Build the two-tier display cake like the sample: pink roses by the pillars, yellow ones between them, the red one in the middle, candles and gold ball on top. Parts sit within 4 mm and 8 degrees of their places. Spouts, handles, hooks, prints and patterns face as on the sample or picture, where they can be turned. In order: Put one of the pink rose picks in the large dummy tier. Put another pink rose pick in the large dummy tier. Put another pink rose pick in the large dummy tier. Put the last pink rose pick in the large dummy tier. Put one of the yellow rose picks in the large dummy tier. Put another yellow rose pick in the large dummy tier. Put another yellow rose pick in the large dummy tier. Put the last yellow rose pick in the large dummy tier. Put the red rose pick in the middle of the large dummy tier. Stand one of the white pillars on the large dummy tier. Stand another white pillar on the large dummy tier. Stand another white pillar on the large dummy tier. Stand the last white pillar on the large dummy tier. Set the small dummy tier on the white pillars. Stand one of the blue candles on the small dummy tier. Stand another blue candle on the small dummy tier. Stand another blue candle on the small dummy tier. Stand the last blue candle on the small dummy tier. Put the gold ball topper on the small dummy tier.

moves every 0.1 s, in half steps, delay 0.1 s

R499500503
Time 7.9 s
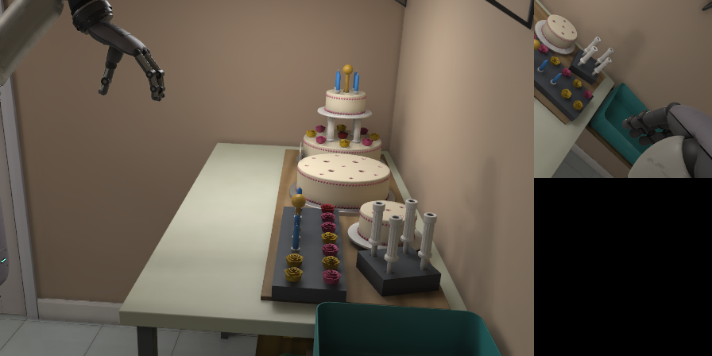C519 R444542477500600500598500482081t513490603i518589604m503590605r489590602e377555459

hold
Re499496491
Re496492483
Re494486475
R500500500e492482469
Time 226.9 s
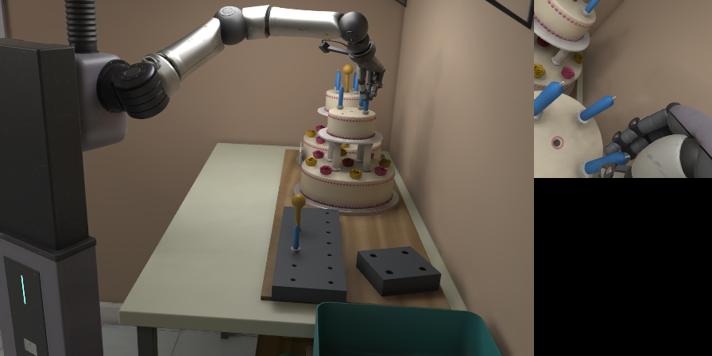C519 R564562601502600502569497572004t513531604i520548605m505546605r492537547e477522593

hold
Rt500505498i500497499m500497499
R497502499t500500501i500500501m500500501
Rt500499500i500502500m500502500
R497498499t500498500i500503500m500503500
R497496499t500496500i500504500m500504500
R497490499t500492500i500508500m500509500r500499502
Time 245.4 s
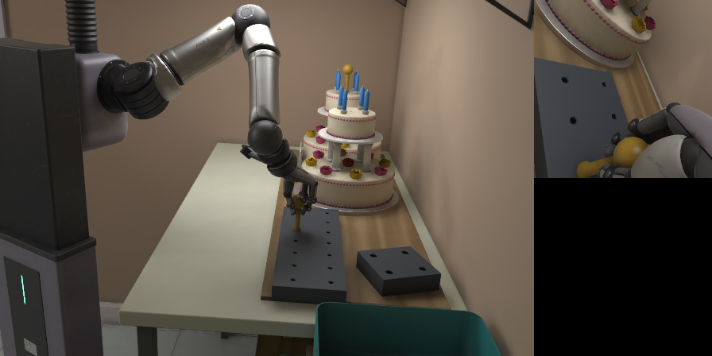C519 R520614531500600500587500549005t513529604i520546605m505548605r492534553e489519569

R498478501r500500498
R498462501r500500498e486488516
R498448501r500500498e481482522
R498430501e471474528
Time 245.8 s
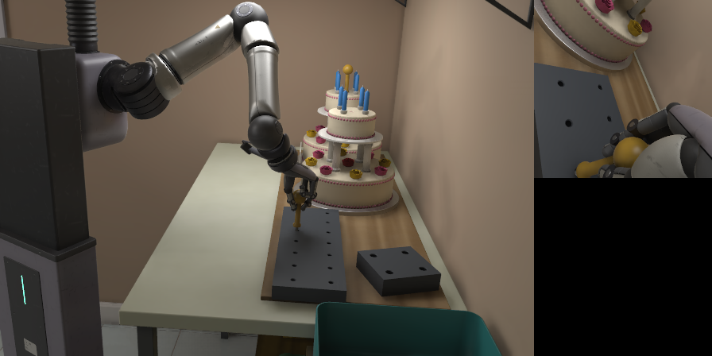C519 R520610531500600500587500549005t512529604i521546605m505547605r492534550e487517571

R500408504500498500500t500509497r500500498e459464533
R506388510500496500500e450460537
R513374520500492500500e443458541
R526372533500486500500r500501499e444464538
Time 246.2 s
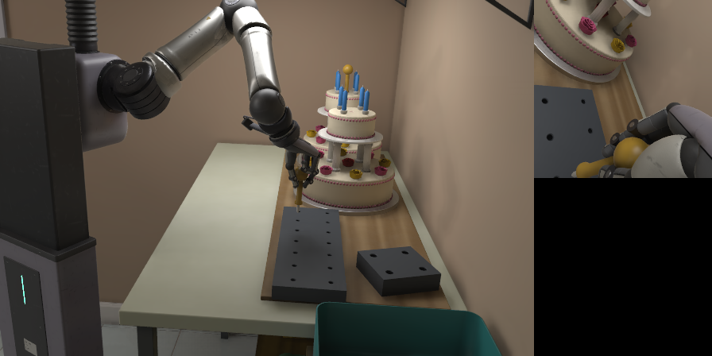C519 R521593533500600500586500551005t512529604i521545605m505547605r492534549e480511577

R537378547500480500500e450472534
R551392562500474500500e461482527
R562406575500468500500r499501499e474490519
R569420586500464500500e485496514
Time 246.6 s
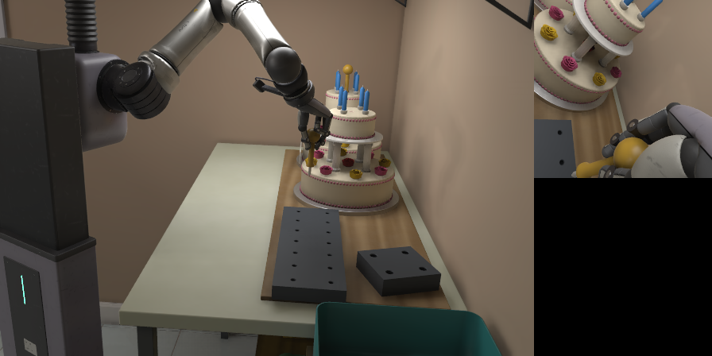C519 R529575541500600500579500562005t512529604i521545605m505547605r492535548e473508582

R573430596500460500500e495502508
R573440603502458499500e505506504
R570446607502456499500e512510500
R568450611502456499500t501511497i498494497m500495497e518514495
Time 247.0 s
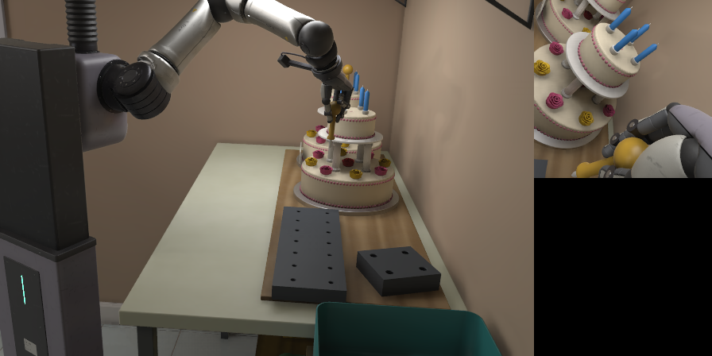C519 R541565557500600500562500578005t512529604i521545605m505547605r491536547e473508583

R563452614500456500500t502512496i498493497e522516493
R559456619502458499500t502514496i498492497m500494497e525520491
R551458622502458499500e530522491
R543460624502458499500t501513496e533526489
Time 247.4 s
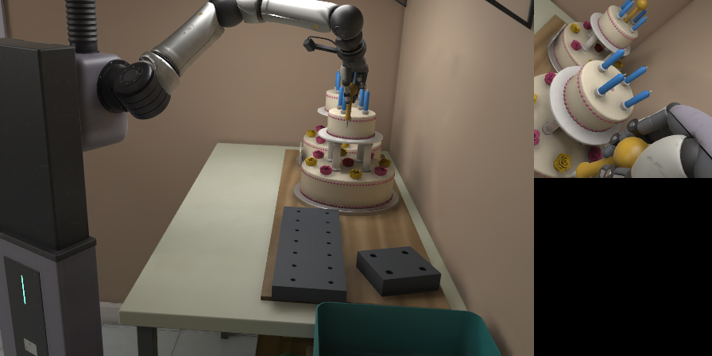C519 R552557576499600500541501591004t512529604i521545605m506547605r491536547e477511582

R535462622502458499500e536530486
R526466619502462499500e536534486
R516472608502466499500
R506480596502470499500
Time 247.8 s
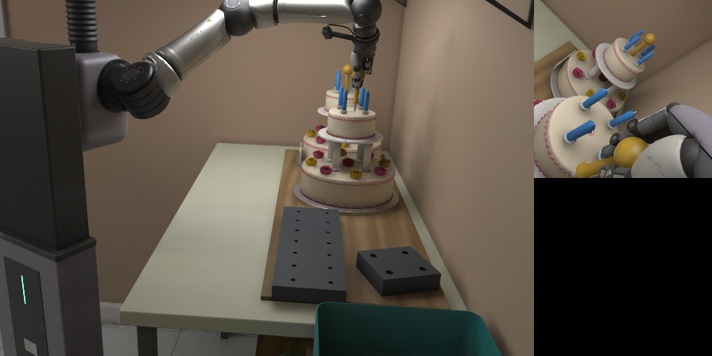C519 R557552596499600500520500598004t512529604i521545605m506547605r491536547e483517580

R501490580501476497500
R496502562501482497500t501511496i497493497m499495497
R495512541502488499500t501508498i498494498m499496498
R496514524
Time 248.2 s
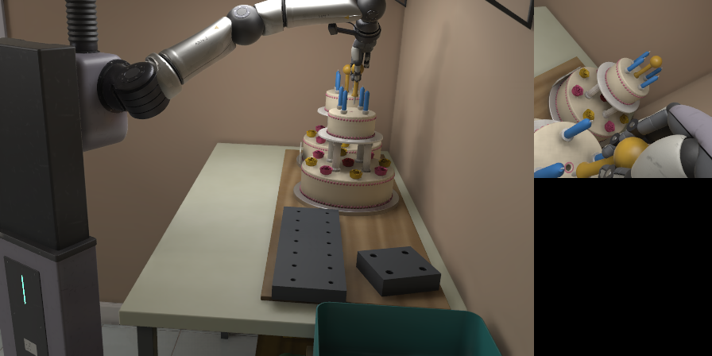C519 R558552607500600500509500600005t512529604i520545605m505547604r491536547e486521579

hold
hold
hold
hold
hold
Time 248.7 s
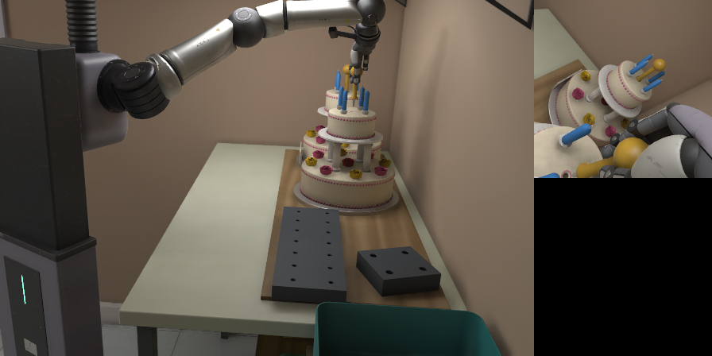C519 R558553608500600500507500600005t512528604i521545605m505547604r491536547e486521580

hold
R494498499
hold
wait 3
R496506498502500499500
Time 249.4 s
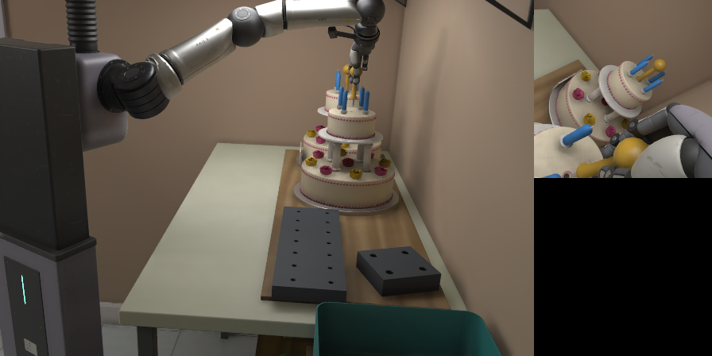C519 R557554608500600500507500600005t512528604i521545605m505547604r491536547e486521580

R496516498502500496500
R493522497
R494522499
R494516499
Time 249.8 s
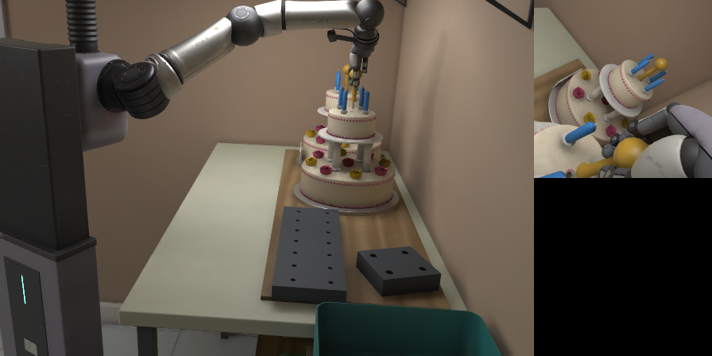C519 R557556608501600501507499600005t512528604i521545605m505547604r491536547e484520582

hold
Ri498493497
Rt501511497i497493497
Rt501512496i497492496m500495498
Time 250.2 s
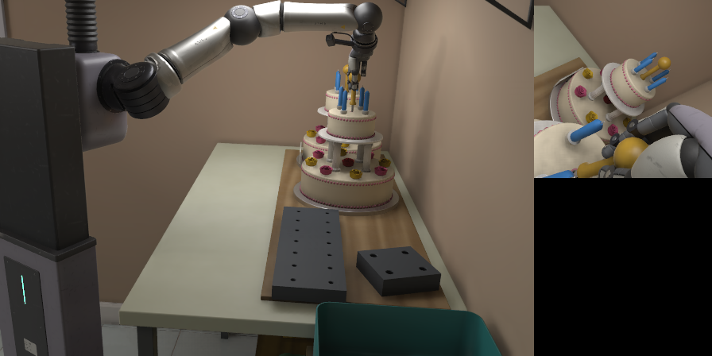C519 R557557608502600502507498600005t512528604i520544605m505547604r491536547e484520583

Rt502514495
R499506498t502513496
R498514497m500494497
R498522497
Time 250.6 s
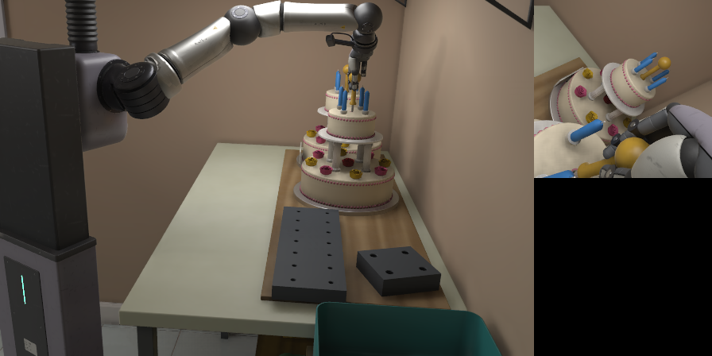C519 R557558608502600502507498600004t512529604i519544604m505547605r491536547e484521583

R498528497
R501532497
R501532497
R503528498
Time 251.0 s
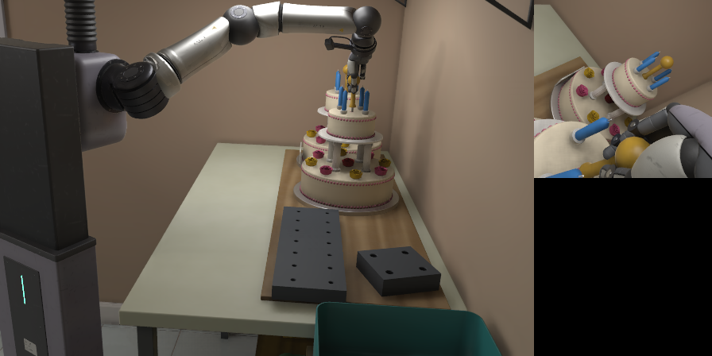C519 R556560608502600502507498600004t512529604i519544604m505548604r491536547e484521583

hold
hold
hold
hold
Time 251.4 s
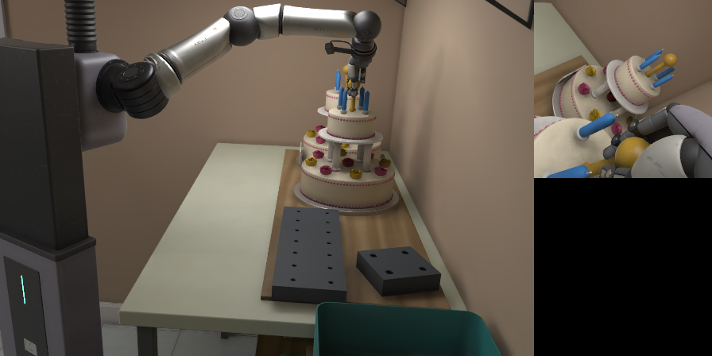C519 R557562608502600502507498600004t512530604i519544604m505548604r491536547e484521584

R501514497e503512508
R501516497e504510507
R502518496
hold
R502516496
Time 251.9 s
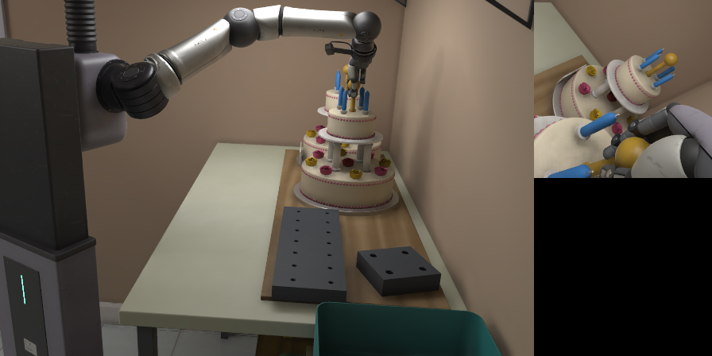C519 R557563607502600502507498600004t512530604i519544604m505548604r491536547e484522584

hold
hold
R499508498t500506499i499496499m500496499
R497504499t500499500i500499500m500499500
R497502499t500498500i500501500m500501500
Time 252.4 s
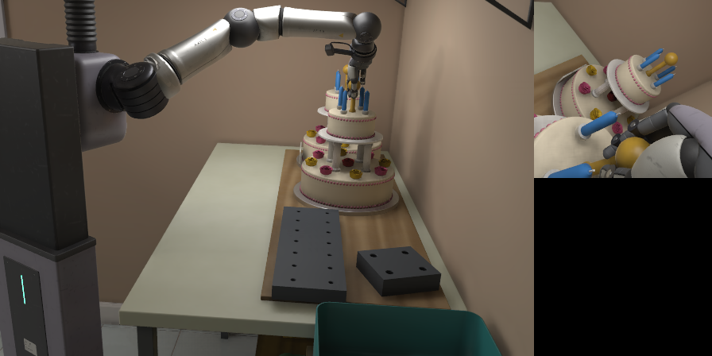C519 R557563607502600502507498600005t511529604i519545605m505548605r491536547e484522584

R498500501t500497500i500502500m500503500
R500498500t500497500i500504500m500504500
Rt501492500i500512500m500509500r500499502
R500496500t501487501i500520500m500517501r500499504
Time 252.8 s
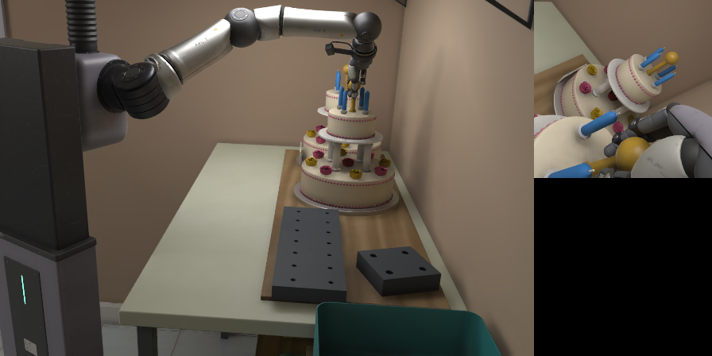C519 R557563607502600501507499600015t511524604i520550605m505553604r491536548e484522584

Rt501489500m500513501r501498505
R497494499i500509500r501499505
R497492499r500499504
R497490499t500499500r500500503
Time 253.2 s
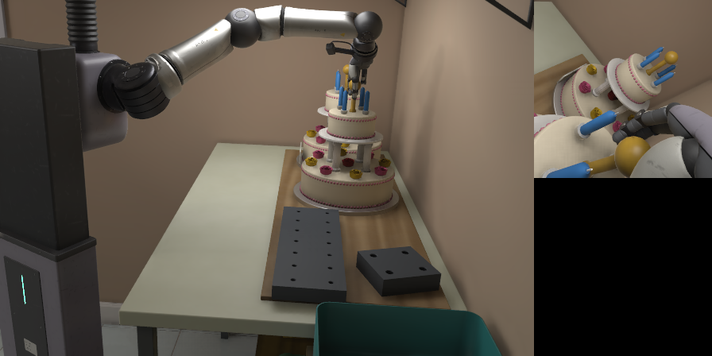C519 R557562607501600501507499600039t512514604i520566605m505565605r492534554e484522584

R497488499
R497478499
R496462500t500496500i500504500m500504500
R496438500t500487500i500512500m500513500
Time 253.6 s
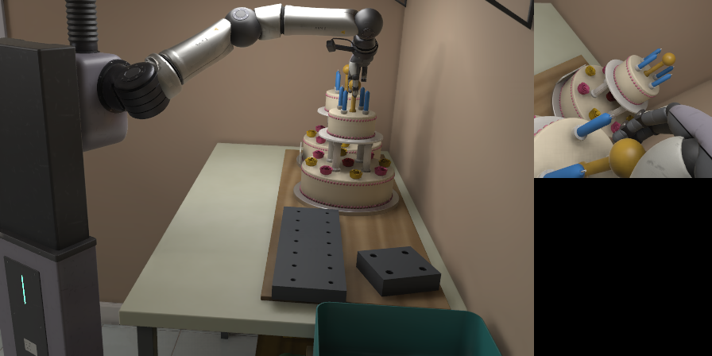C519 R557559607502600501507499600041t512513604i520566605m505566605r492534555e484521583

R491418494t500485500i500514500m500515500
R467422471e480462491
R440438443i500505500e448444512
R415460421e424434527
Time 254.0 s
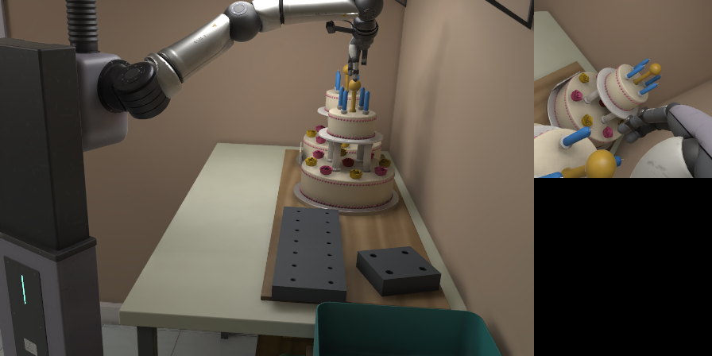C519 R554548604501600501507499600070t512498604i520580605m505581605r492534555e481516581

R401474411e419436525
R399486408
R402492408e425440498
R413496418
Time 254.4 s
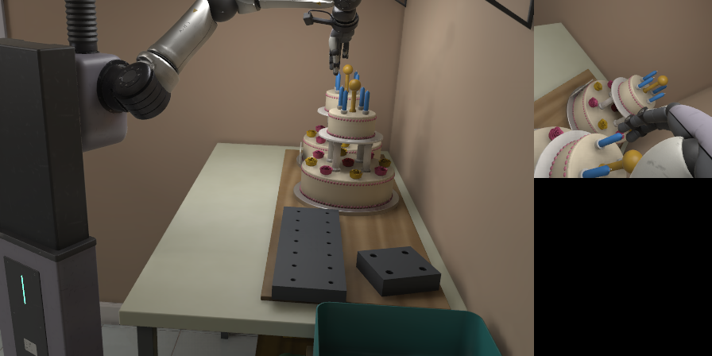C519 R538545590502600502508498600071t512498604i520581605m505581605r492534555e468505585

R423498428
R440500446
R456500461
R474500478
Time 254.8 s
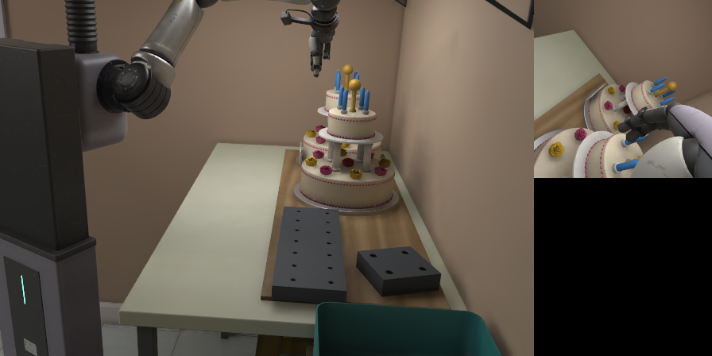C519 R528544579502600502508498600071t512498604i520581605m505581605r492534555e460499583

R486498490
hold
hold
hold
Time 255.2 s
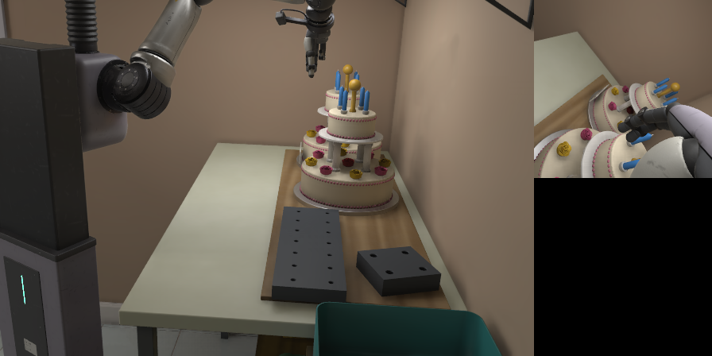C519 R526544578502600501507499600071t512498604i520581605m505581605r492534555e459499582

hold
hold
R498500501
hold
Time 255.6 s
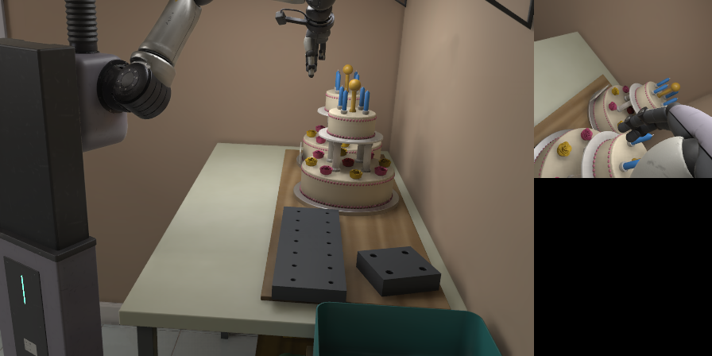C519 R526544578502600501507499600071t512498604i520581605m505581605r492534555e459499583

hold
R498500501
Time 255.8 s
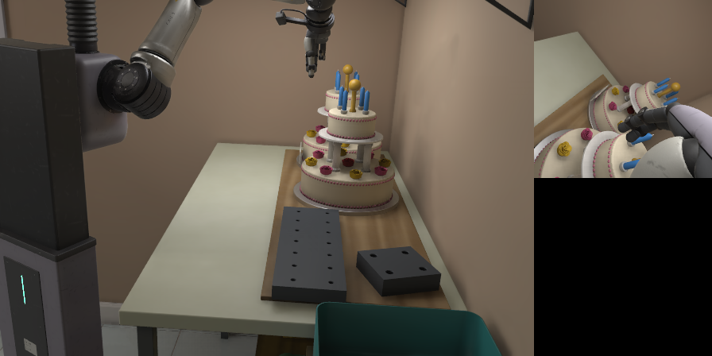C519 R526544578502600501507499600071t512498604i520581605m505581605r492534555e459499583

done
